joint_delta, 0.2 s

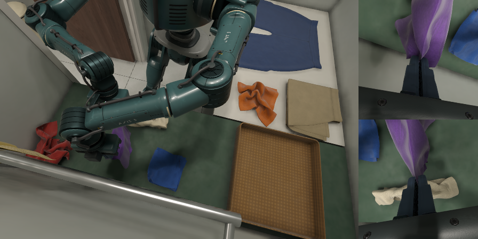R joints 77 16 -78 97 65 -90 52, 478 18 981, 27 12 -96, 43 -90 0, 3. L joints 97 11 -105 62 94 -79 -105, 596 70 981, 14 7 -99, -41 91 1, 2. Torso joints 420. Base. Camera 571 290 1530, -33 -13 -93, -48 88 5

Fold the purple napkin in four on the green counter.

R500500500500500500500503 L500500500500500500500498 B500500500
